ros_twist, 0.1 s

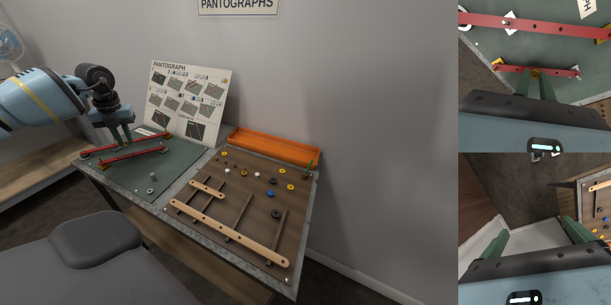R 384 -198 228, 0 0 -100, 0 100 0, 110. L 401 617 77, 0 -1 -100, 80 -60 0, 20. Base. Head 34 39. Camera 210 48 414, 64 44 -63, 56 -83 0

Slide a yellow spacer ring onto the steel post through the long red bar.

right_twist: {linear: {x: 0.000, y: 0.000, z: 0.000}, angular: {x: 0.00, y: 0.00, z: 0.00}}
right_gripper: {position: 0.110}
left_twist: {linear: {x: -0.044, y: 0.200, z: 0.001}, angular: {x: 0.00, y: 0.00, z: 0.00}}
left_gripper: {position: 0.000}
cmd_vel: {linear: {x: 0.000, y: 0.000}, angular: {z: 0.00}}
head: {pan: 0.00, tilt: 0.00}
